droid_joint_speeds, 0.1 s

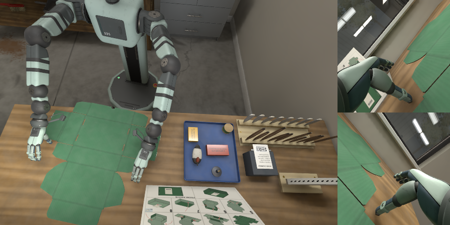R joints 107 3 14 56 -1 14 -15, 779 -139 858, 48 7 -87, 86 12 49, 81, tips 13 -10 103, 18 89 104, 3 90 105, -11 90 102. L joints 99 31 40 51 -4 2 -52, 776 303 859, 49 -7 -87, -86 11 -50, 81, tips 13 10 103, 18 -89 104, 3 -90 105, -11 -90 102. Torso joints 629. Base. Camera 839 398 1687, -42 -1 -91, -20 98 7

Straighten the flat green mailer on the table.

[0.01, 0.02, -0.05, 0.14, -0.15, 0.10, -0.09, 0.00, 0.000, 0.000, 0.000, 0.000, 0.000, 0.000, 0.000, 0.000, 0.000, 0.000, 0.000, 0.000, 0.17, 0.22, -0.07, 0.60, 0.00, 0.44, -0.04, 0.00, 0.000, 0.000, 0.000, 0.000, 0.000, 0.000, 0.000, 0.000, 0.000, 0.000, 0.000, 0.000, 0.000, 0.000, 0.000, 0.00]
